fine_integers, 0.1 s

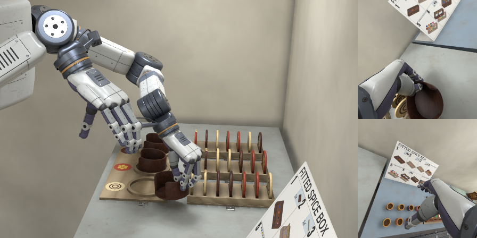R 587 -216 1137, 0 0 -100, 100 0 0, 96, tips 15 -12 123, 21 106 124, 4 106 125, -13 107 122, -28 104 102. L 586 131 887, 2 -1 -100, -99 12 -2, 0, tips 13 -38 125, 24 -50 126, 6 -53 125, -10 -41 57, -22 -41 52. Base. Camera 1105 -1005 1511, -40 85 -33, 90 44 2
58667,-21553,113722,-22205,-22212,-12,9600,1496,-1203,12307,2111,10564,12424,396,10632,12533,-1254,10667,12163,-2813,10436,10223,58577,13101,88667,-20747,23494,-388,0,1346,-3766,12455,2356,-5008,12553,584,-5335,12451,-1017,-4132,5684,-2172,-4140,5166,0,0,0

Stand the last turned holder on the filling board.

58677,-21539,113712,-22213,-22216,1,9600,1492,-1200,12307,2112,10562,12425,393,10631,12533,-1256,10666,12164,-2815,10434,10224,53995,14451,88668,-16932,26379,-586,13,1727,-5531,11792,2180,-4509,12291,552,-4830,12199,-1041,-4133,5688,-2157,-4203,5094,1,-4,0
